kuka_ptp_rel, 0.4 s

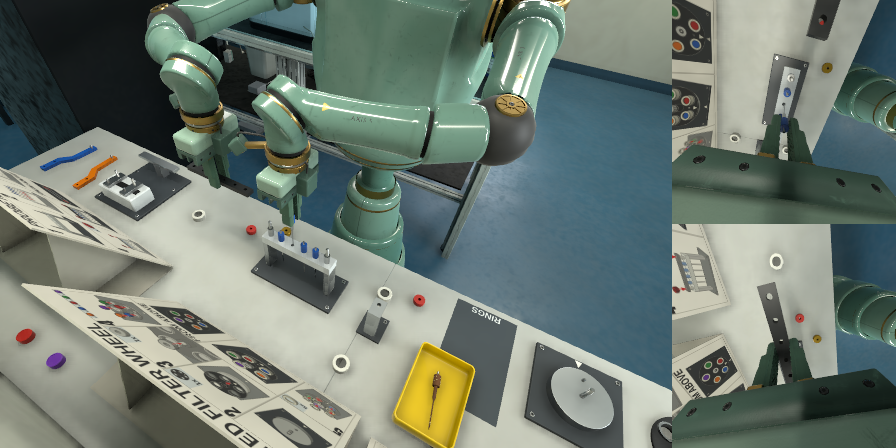R joints 70 37 -72 101 115 -120 11, 448 -169 193, -1 0 -100, -100 -1 1, 17. L joints 79 11 -86 84 113 -110 19, 453 8 188, 1 0 -100, -100 -1 -1, 11. Torso joints 484. Base. Camera 809 280 642, -61 -31 -73, -50 87 5

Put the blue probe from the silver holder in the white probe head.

R: GRIP(0.0)
L: PTP_REL {A1 -1.21, A2 -0.17, A3 -0.14, A4 -0.69, A5 -1.58, A6 0.88, A7 -0.91}
L: GRIP(0.1)
